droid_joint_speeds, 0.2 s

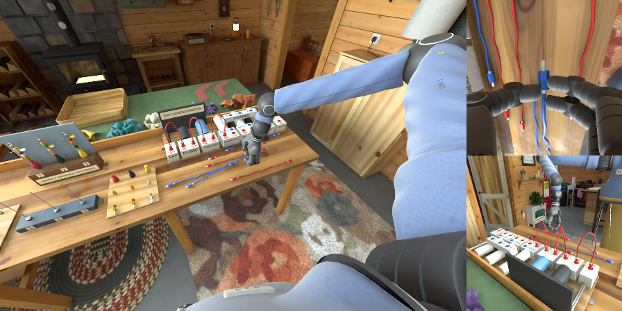R joints 102 50 -123 115 -53 -13 -34, 721 -267 86, 26 9 -96, -96 -7 -27, 6, tips 0 -16 158, 15 13 160, -15 12 159. Torso joints 757. Base. Head -16 46. Camera 118 -13 761, 67 -20 -71, -28 -96 0

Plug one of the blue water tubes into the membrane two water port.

[-0.10, 0.61, 0.09, 0.24, 0.77, -0.14, -0.50, 1.00, 0.000, 0.007, -0.004, 0.000, 0.000, 0.000, 0.000, -0.006, 0.001, 0.002, 0.000, 0.000, 0.00, 0.00, 0.00]
